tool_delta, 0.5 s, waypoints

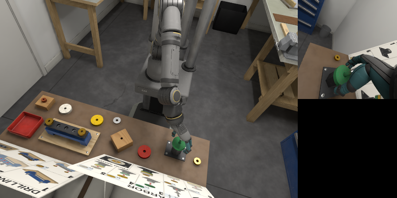R 180 659 333, 0 100 0, 56 0 -83, 65, tips 13 1 105, 20 78 106, 6 78 105. Base. Camera 740, 7 77 64, 100 -9 0

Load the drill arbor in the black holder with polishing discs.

R440449475500500508504t500498500i500502500m500502500
